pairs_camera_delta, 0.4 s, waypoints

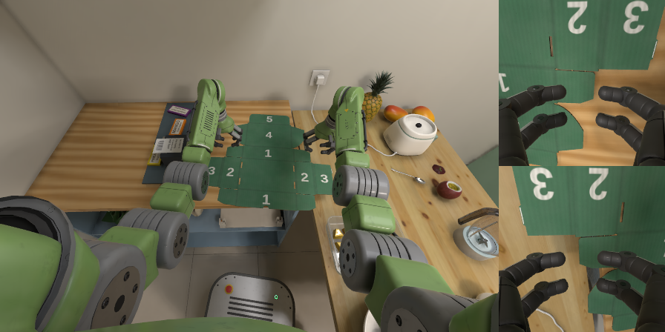R 273 -70 835, -14 54 83, -99 -15 -7, 34, tips 18 -25 130, 18 25 131, -18 25 131, -18 -25 131. L -89 -95 853, 14 57 81, -99 1 16, 34, tips 18 25 130, 18 -25 130, -18 -25 130, -18 25 130. Base. Head 8 56. Camera 718, 0 -56 -83

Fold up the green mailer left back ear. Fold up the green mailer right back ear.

R: position x=-1 y=+11 z=+23 grip=+2 thumb thumb_x=+0 thumb_y=-1 thumb_z=+0 index index_x=+0 index_y=+1 index_z=+0 middle middle_x=+0 middle_y=+1 middle_z=+0 ring ring_x=+0 ring_y=-2 ring_z=+0 | L: position x=-1 y=+11 z=+22 rotation rx=+0.0 ry=-0.1 rz=+0.0 grip=+2 thumb thumb_x=+0 thumb_y=+1 thumb_z=+0 index index_x=+0 index_y=-1 index_z=+0 middle middle_x=+0 middle_y=-2 middle_z=+0 ring ring_x=+0 ring_y=+1 ring_z=+0 | base forward=+0 left=+0 turn_left=+0.0
